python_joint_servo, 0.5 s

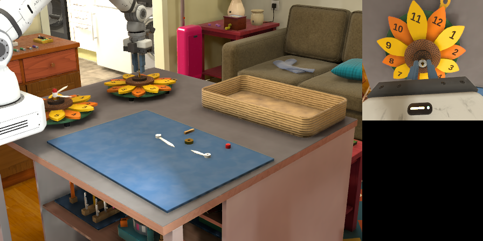R joints -8 54 74 -1 51 -2, 714 93 96, 0 -1 -100, 19 -98 1, 21. Torso joints 546. Base. Camera -577 -1378 625, 67 65 -36, 69 -73 -2
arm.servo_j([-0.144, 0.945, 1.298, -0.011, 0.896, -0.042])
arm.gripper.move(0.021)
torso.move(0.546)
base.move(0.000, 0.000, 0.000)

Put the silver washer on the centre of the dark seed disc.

arm.servo_j([-0.145, 0.965, 1.298, -0.012, 0.876, -0.041])
arm.gripper.move(0.000)
